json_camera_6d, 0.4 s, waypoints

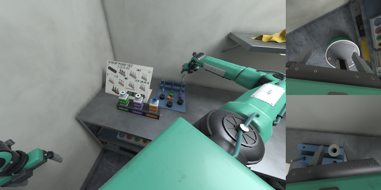R 380 -204 854, 1 18 98, 100 1 -1, 53. L -424 321 404, 0 72 70, 77 -44 46, 110. Base. Head -40 44. Camera 632, 0 -72 -70
{"right": {"position": [0.380, -0.204, 0.854], "rotation": [0.016, -0.983, 0.183, 1.000, 0.014, -0.010], "gripper": 0.053}, "left": {"position": [-0.424, 0.321, 0.404], "rotation": [-0.637, -0.538, 0.552, 0.771, -0.443, 0.458], "gripper": 0.110}, "base": [0.000, 0.000, 0.000], "head": [-0.690, 0.771]}

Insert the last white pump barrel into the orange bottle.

{"right": {"position": [0.378, -0.189, 0.867], "rotation": [0.014, -0.983, 0.183, 1.000, 0.013, -0.010], "gripper": 0.053}, "left": {"position": [-0.424, 0.321, 0.404], "rotation": [-0.637, -0.538, 0.552, 0.771, -0.443, 0.458], "gripper": 0.110}, "base": [0.000, 0.000, 0.000], "head": [-0.690, 0.771]}
